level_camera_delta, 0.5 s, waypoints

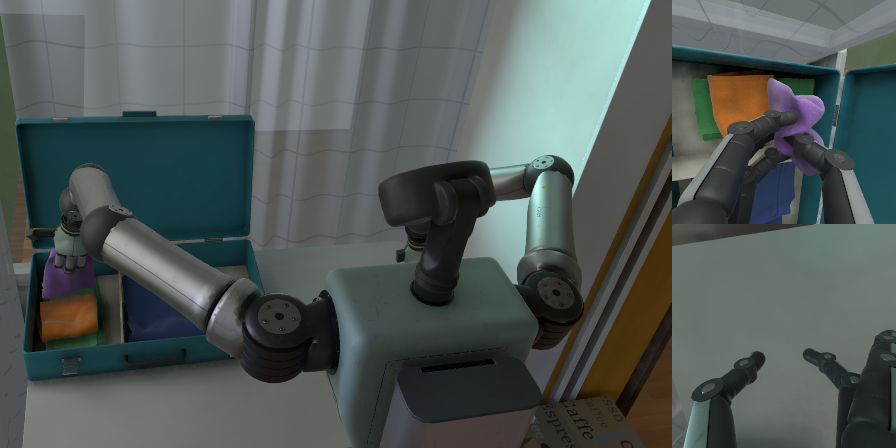R 360 1175 1375, 15 98 13, 27 8 -96, 43, tips 0 -31 145, 23 100 131, 0 30 147, -23 101 130. L -488 1136 1284, -26 93 25, -24 -31 92, 2, tips 0 8 144, 23 6 141, 0 -11 148, -23 7 141. Base. Camera 1320, 8 59 80, 99 -13 0

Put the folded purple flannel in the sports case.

R500500500500500500501t500499500i500503498m500500500r500501499 L499537501506502499498t500477485i500503498m500519492r500504498 B500500500
